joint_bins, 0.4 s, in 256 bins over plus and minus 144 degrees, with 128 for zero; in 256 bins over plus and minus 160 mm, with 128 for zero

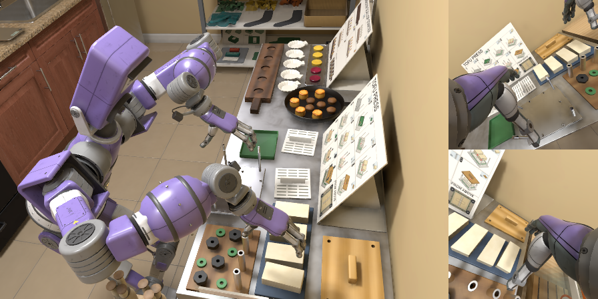R joints 147 48 -102 96 -103 72 -125, 615 -206 161, -1 0 -100, 100 -8 -1, 96, tips 15 -20 119, 21 112 120, 4 113 121, -13 114 118. L joints 147 41 -84 129 81 -94 88, 442 74 192, 1 0 -100, -100 -1 -1, 96, tips 15 26 114, 21 -121 113, 4 -124 112, -13 -127 108. Torso joints 336. Base. Camera 705 -759 936, -24 72 -65, 97 23 -10

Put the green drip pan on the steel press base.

121 127 126 126 122 122 131 255 128 129 128 128 128 128 128 129 127 128 128 128 124 144 125 131 123 134 116 255 128 128 129 128 128 128 128 128 128 128 128 128 128 128 128 128
